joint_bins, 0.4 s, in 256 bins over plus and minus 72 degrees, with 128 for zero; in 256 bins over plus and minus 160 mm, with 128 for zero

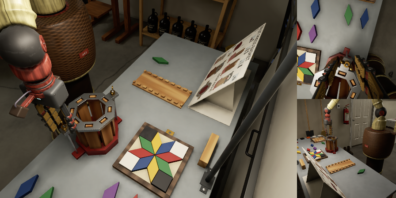R joints 39 26 31 80 0 43 -144, 520 -388 198, 0 0 -100, -96 -26 0, 48. Torso joints 356. Base. Camera 908 -548 719, -33 57 -75, 84 53 3

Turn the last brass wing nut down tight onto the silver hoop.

128 128 128 128 129 128 90 24 128 128 128 128
